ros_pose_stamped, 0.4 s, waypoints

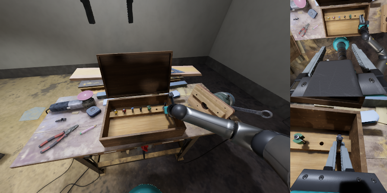R 497 -217 831, 71 -3 -70, -4 -100 0, 11. L 400 19 1317, 0 0 -100, 0 -100 0, 80. Camera 92 -13 1334, 73 -12 -68, -16 -99 0
right_pose: {position: {x: 0.4968, y: -0.2174, z: 0.8310}, orientation: {x: 0.922, y: -0.017, z: 0.387, w: 0.009}}
right_gripper: {position: 0.0105}
left_pose: {position: {x: 0.4001, y: 0.0191, z: 1.3175}, orientation: {x: -1.000, y: 0.000, z: 0.000, w: 0.000}}
left_gripper: {position: 0.0800}

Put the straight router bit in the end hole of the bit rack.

right_pose: {position: {x: 0.4967, y: -0.2183, z: 0.8311}, orientation: {x: 0.923, y: -0.017, z: 0.385, w: 0.009}}
right_gripper: {position: 0.0285}
left_pose: {position: {x: 0.4004, y: 0.0190, z: 1.3175}, orientation: {x: -1.000, y: 0.000, z: 0.000, w: 0.000}}
